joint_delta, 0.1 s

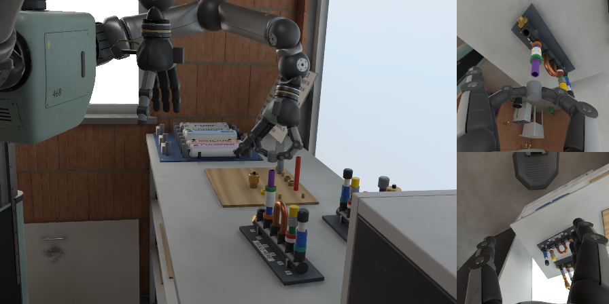R joints 141 25 -103 127 -68 42 105, 361 -66 360, 0 0 -100, 0 100 0, 126, tips 0 -75 145, 23 74 147, 0 74 147, -23 74 147. L joints 111 32 -115 83 -68 37 -53, 582 151 222, -14 -32 -94, 95 -30 -4, 18, tips 0 20 129, 23 -88 141, 0 -16 130, -23 -84 143. Torso joints 802. Base. Camera 711 -1074 573, -18 95 -27, 98 20 4

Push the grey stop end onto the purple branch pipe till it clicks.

L488510504513515477510485t500480487i500499499m500530477r500495496 B500500500
